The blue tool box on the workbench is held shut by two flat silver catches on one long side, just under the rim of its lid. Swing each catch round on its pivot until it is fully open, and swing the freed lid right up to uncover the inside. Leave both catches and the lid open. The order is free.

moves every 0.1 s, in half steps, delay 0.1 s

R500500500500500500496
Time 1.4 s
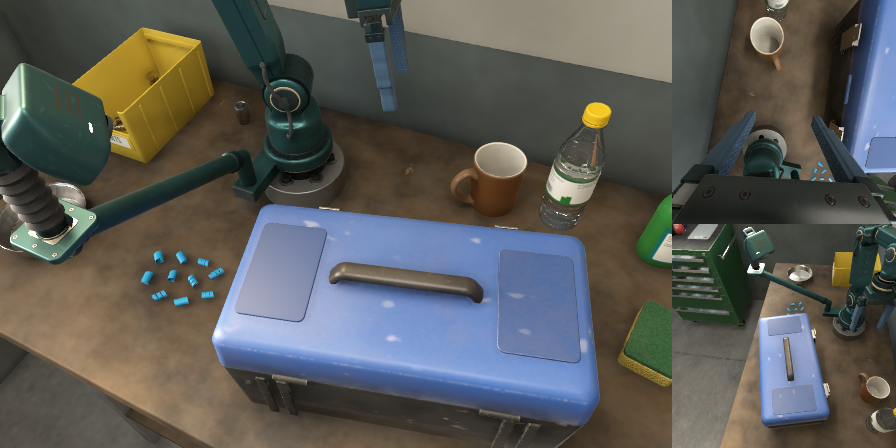C551 R513612396515598490476494403080

R508502492500516496500
R519506477500544492493
R533512463500576484500
R543516451501600476494
R549518443503614470500
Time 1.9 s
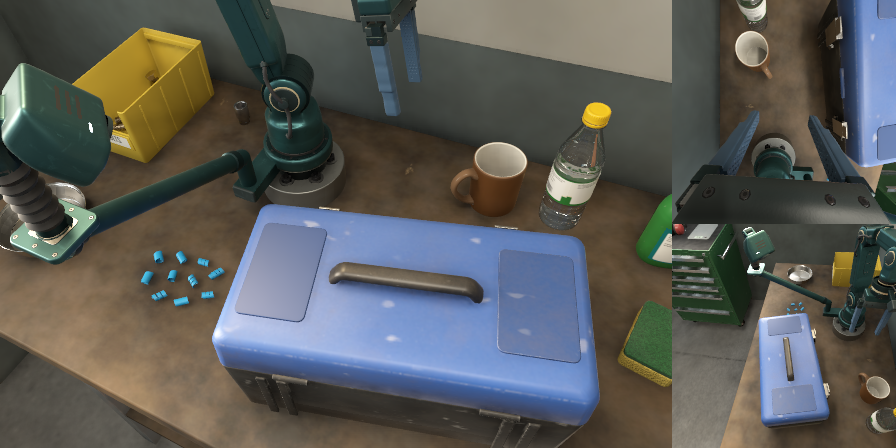C551 R517613391518597484444497417064

R550520439503620464493
R550520439505622460500
R550520441507622456494
R550520441511620452500
R550522441513618450493
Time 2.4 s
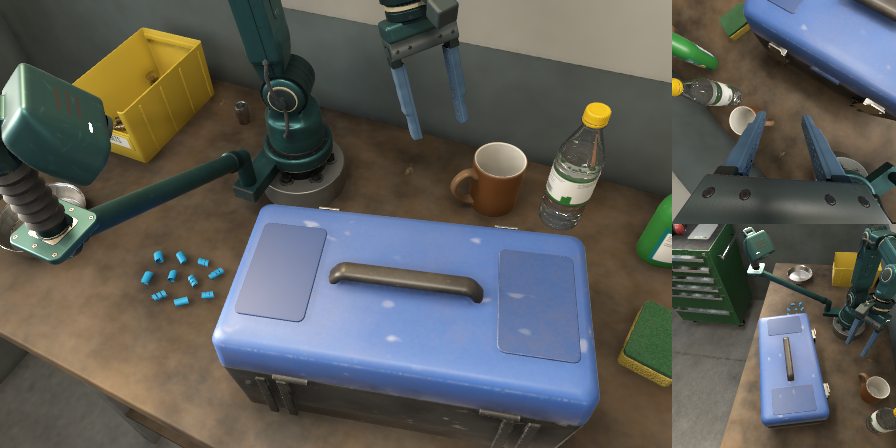C551 R527618378524592470403522490051

R550522441517616446500
R551522443519614443493
R549522445520612439500
R549522445524610437493
R547524447528606433500
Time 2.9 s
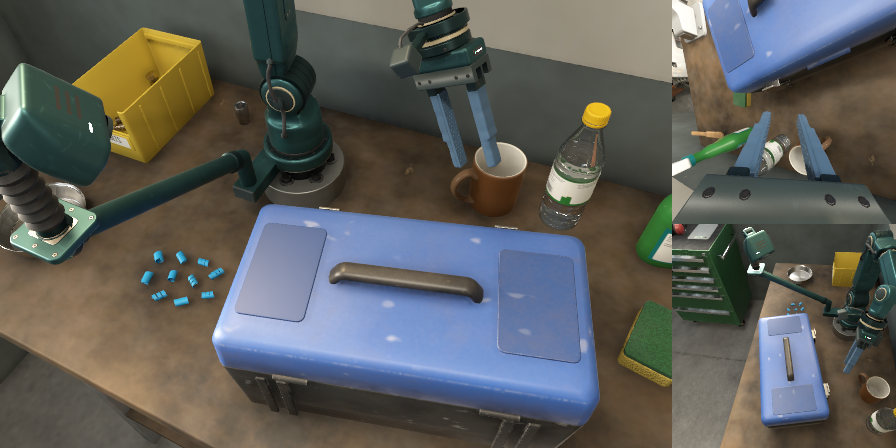C551 R538623366531586459442551563030

R547524449532604433496
R541522455532592437500
R533518463529576447500
R521512475521550463500
R512506488511528480500
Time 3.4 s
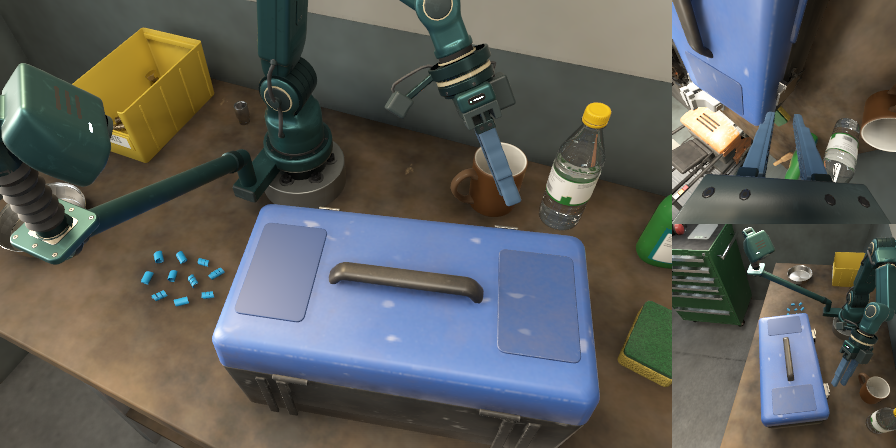C551 R546627357538580455512544589026

hold
hold
hold
hold
R498512490
R495524480
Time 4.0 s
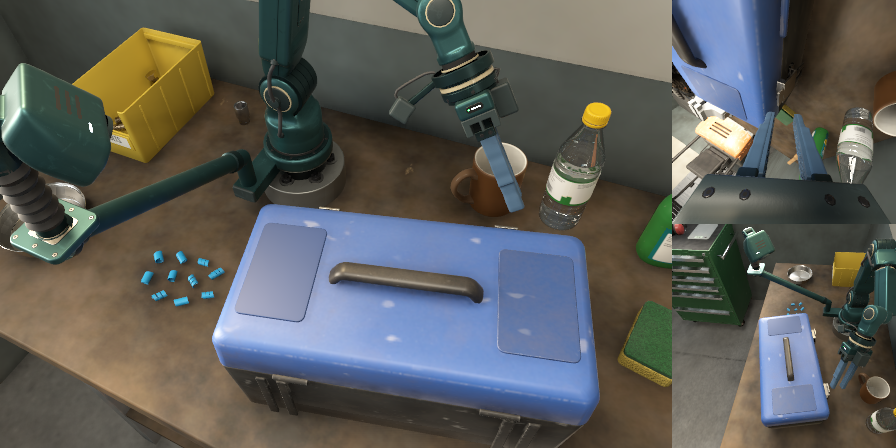C551 R546627357539580454518542589026

R493532476
R496532482
R498528490
R500522500
R502516510
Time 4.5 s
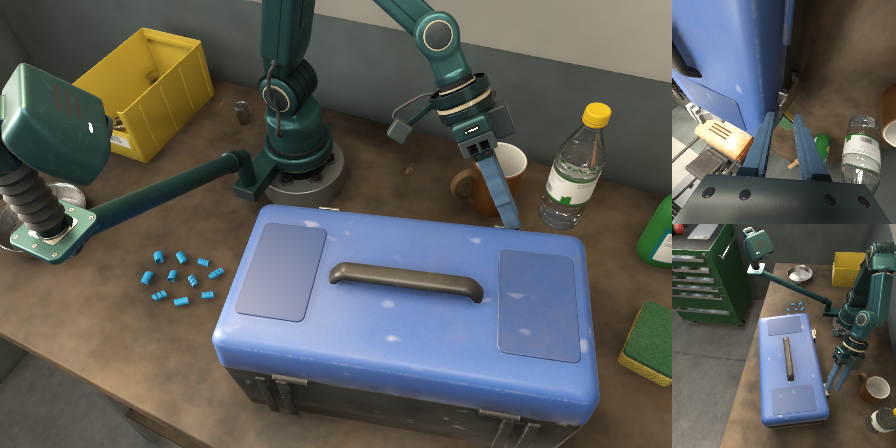C551 R546633353539580454518542589026

R505514520
R505514526500502504500
R505518532502502508500
R507524536502504510500
R509530540502506512500
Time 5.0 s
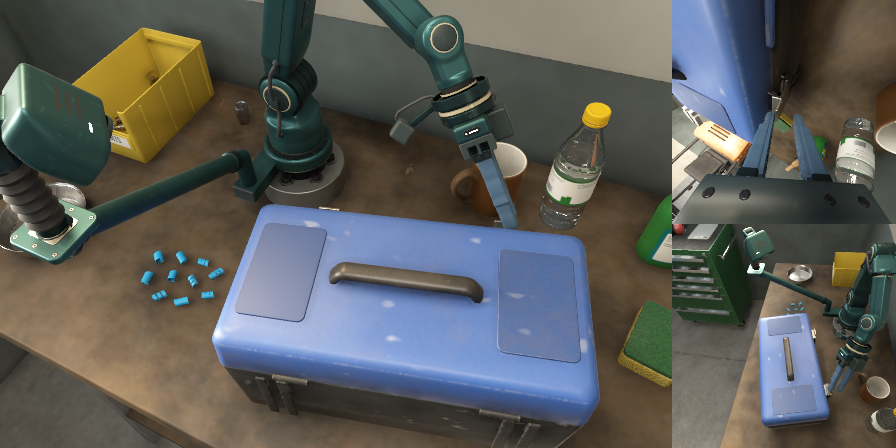C551 R546636358536581454518542589026

R509538538502506514500
R507546534504508514500
R505552526504506514500
R503554520504506514500
R500552510502506514500
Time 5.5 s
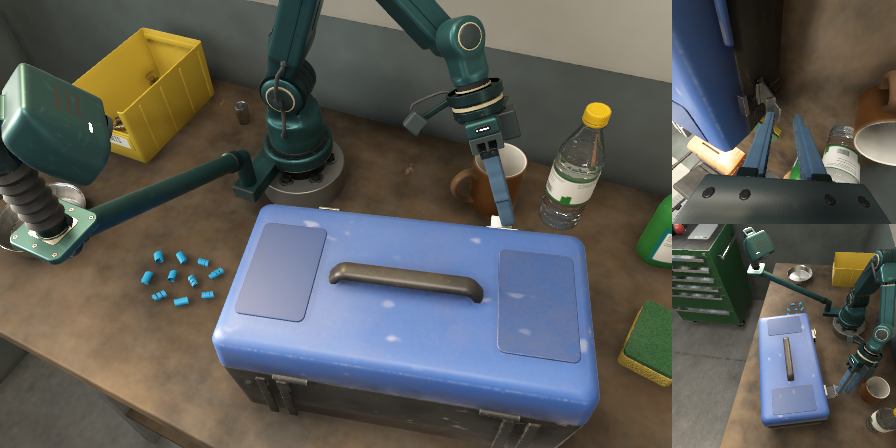C551 R548645365526585454518542589026

R498548502502506512500
R496536498
R496526496
hold
hold
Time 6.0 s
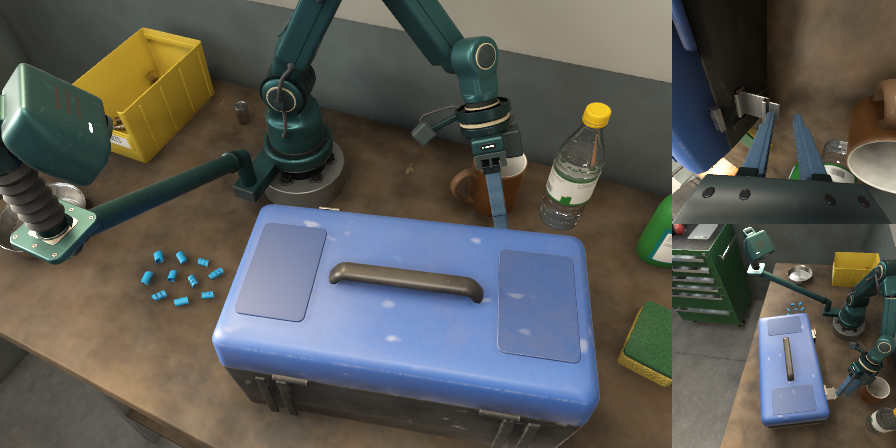C551 R548653365519587454518542589026

hold
hold
R488480502502486508500
R472454507502472516500
R452430507503456524500
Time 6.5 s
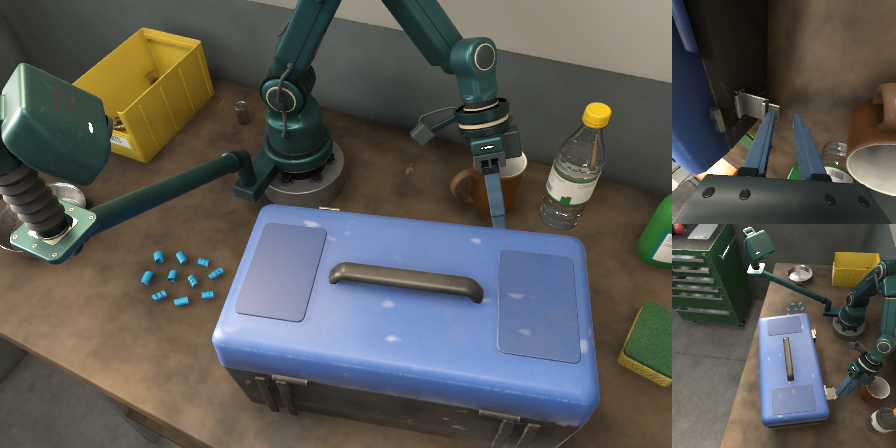C551 R547650366519588456511543590026

R432424506503448530500
R420428504505442530500
R412434500505438532500
R404440497505438532500
R400448493503438532507
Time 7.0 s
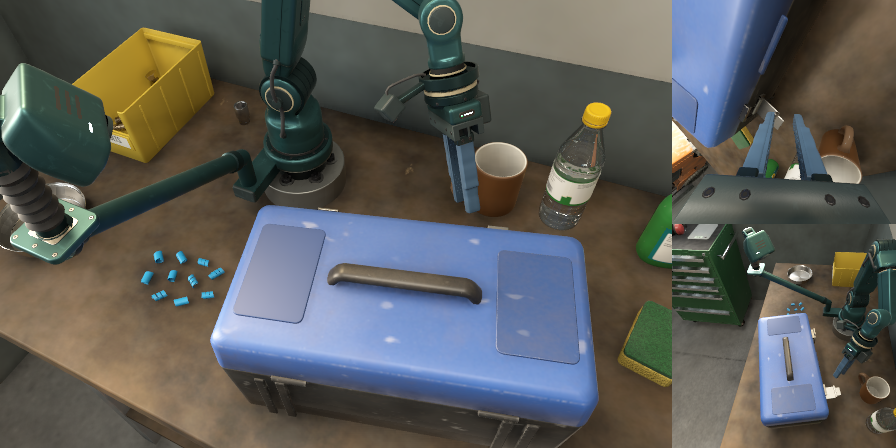C551 R530636366516592466467538586026

R396454491503438534500
R392460491503436534518
R390466491503434536500
R386474491503432536529
R386482493503428538500
